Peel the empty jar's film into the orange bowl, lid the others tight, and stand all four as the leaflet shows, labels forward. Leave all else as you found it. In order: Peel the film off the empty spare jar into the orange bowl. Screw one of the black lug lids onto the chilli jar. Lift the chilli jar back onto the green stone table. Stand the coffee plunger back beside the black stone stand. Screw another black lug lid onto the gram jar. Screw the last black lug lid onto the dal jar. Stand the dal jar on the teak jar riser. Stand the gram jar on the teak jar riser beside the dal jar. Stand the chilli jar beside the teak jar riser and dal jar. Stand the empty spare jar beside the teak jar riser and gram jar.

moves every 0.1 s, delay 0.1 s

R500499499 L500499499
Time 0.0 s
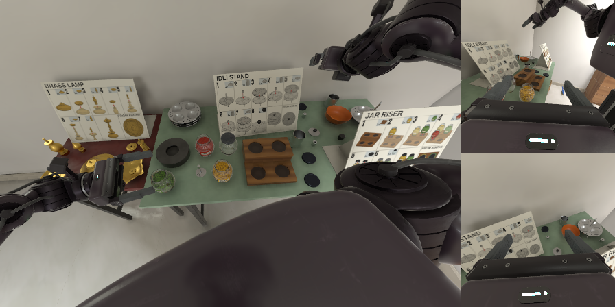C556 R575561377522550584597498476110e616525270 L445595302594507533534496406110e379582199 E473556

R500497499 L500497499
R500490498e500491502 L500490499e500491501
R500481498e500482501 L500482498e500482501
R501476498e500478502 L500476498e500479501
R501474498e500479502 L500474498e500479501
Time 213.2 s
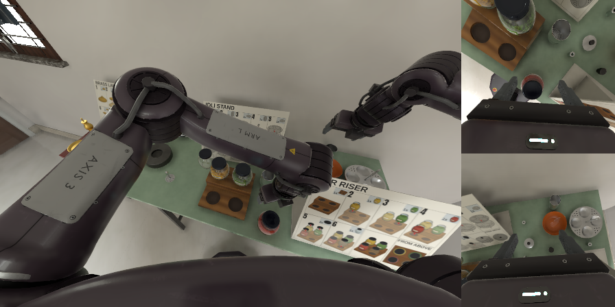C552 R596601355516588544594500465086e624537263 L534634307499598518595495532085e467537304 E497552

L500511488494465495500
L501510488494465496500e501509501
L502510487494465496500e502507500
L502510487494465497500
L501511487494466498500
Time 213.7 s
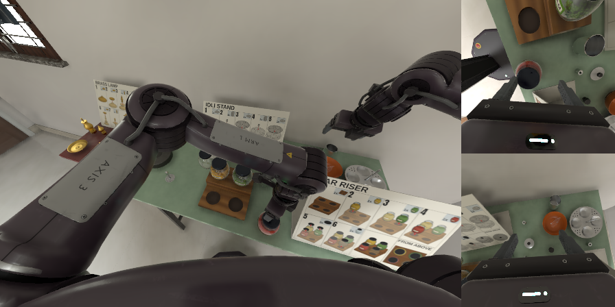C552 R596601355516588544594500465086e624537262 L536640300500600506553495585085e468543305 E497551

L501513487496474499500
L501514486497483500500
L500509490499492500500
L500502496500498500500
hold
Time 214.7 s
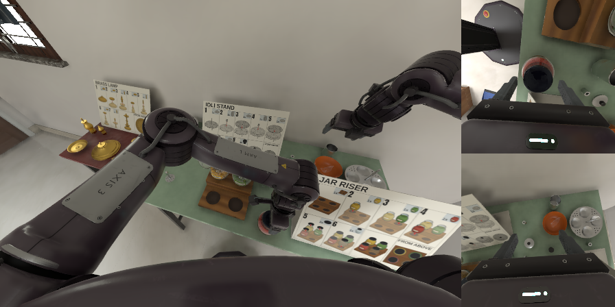C552 R596601355516588544594500465086e624537262 L535651294500600500520500598085e468555305 E497552

L499510499500500499460
L498502499500500500460
hold
L499499499500500500460
L499499499500500500460
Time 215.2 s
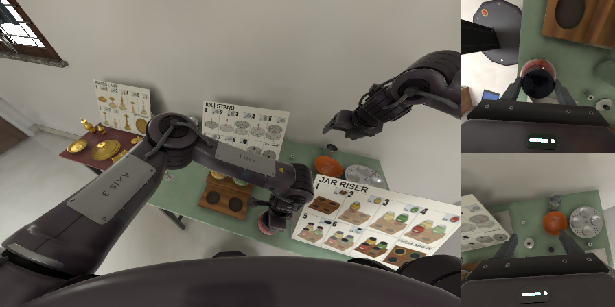C552 R596601355516588544594500465086e624537262 L535655294500600500520500598065e468558305 E497552

L499496499501501500490
L499481499501506500490
L500463499500513500490e499473502
L499451499500523500500e498459500
L498448499500532500500e495459499
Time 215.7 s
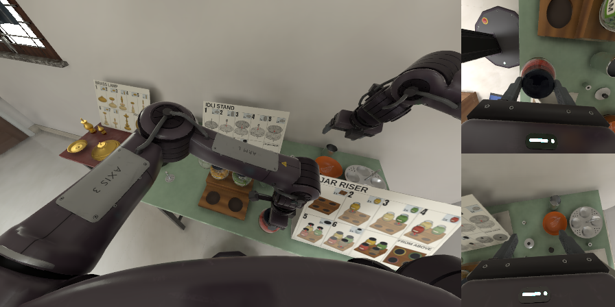C552 R596601355516588544594500465086e624537262 L535645294500600500534500594064e467552305 E497551

L493449501500536500500e491468499
L486453506500536500500
L474465513500535500500
L463478518500536500500
L456491520500536500500
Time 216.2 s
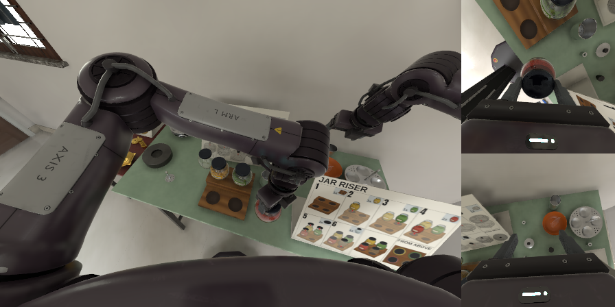C552 R596601355516588544594500465086e623537263 L527621299500600500586500551064e458533306 E497552

L455501521500536500500
L455505522500536500500
L455505522500536500500e463490496
L455505522501536500500e465489493
L455506521501536500500e467491492
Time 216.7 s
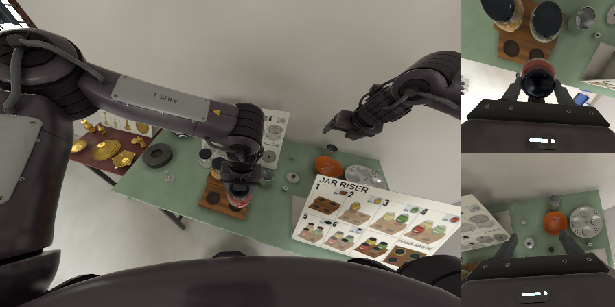C552 R596601355516588544594500465086e624537262 L502623311500600499599500483064e435526305 E497551

L455509521500536500500e470495492
L458514520500535500500e475498493
L465525516501530500500
L473534512501524500500
L484537507500514500500
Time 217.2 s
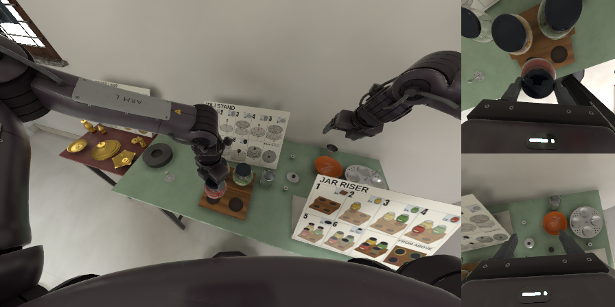C552 R596601355516588544594500465086e624537262 L481633322500600500569500428064e420525301 E497552

L493533503
L498519500
L499504498
hold
hold
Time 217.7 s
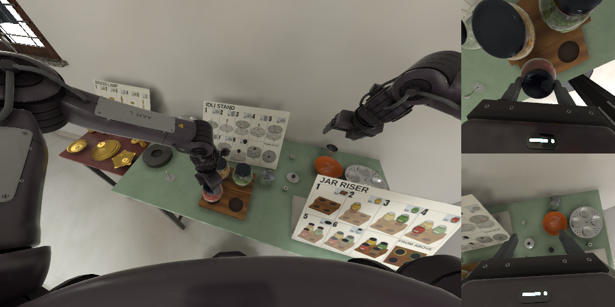C552 R596601355516588544594500465086e624538262 L478645323500600500563500423064e419532304 E497551

hold
hold
L500498499
R500499498 L501498499
hold
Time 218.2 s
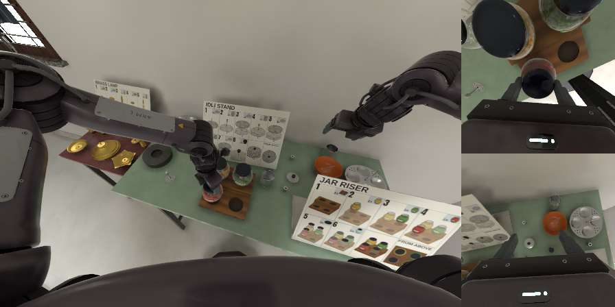C552 R596601355516588544594500465086e624538262 L478645323500600500564500423064e420532304 E497552

hold
hold
L498506498
L498512497
L498511497
L499508498
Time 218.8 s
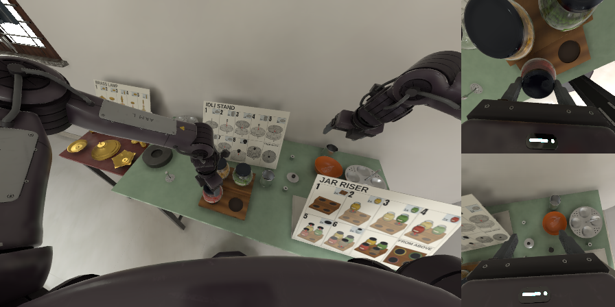C552 R596601355516588544594500465086e624538262 L478648323500600500564500423064e420534305 E497552

L499506499
L499506499500500500521
L499504499
hold
L498502499500500500500
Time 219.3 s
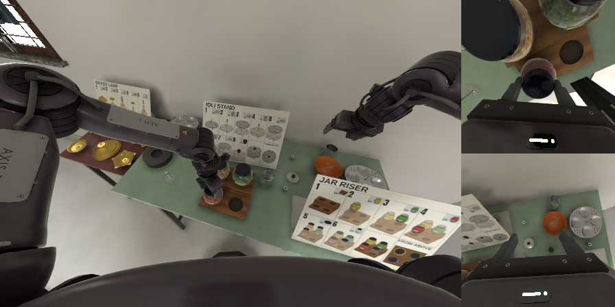C552 R596601355516588544594500465086e624538262 L478652323500600500564500423064e421537306 E497551

hold
L499500499
hold
hold
hold
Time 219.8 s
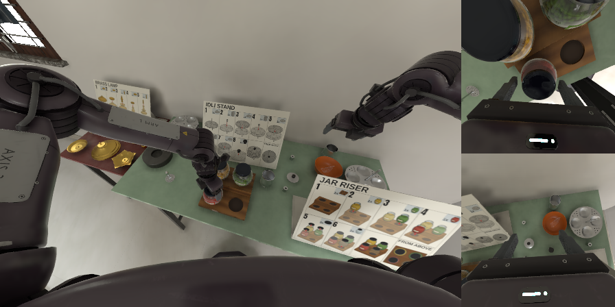C552 R596601355516588544594500465086e624538262 L478653323500600500564500423085e421537305 E497551

L499481500501501499500e496486496
L499462503502501497500e488475490
L497456511504501495500
L494459520505501493500
L491470533505502492500
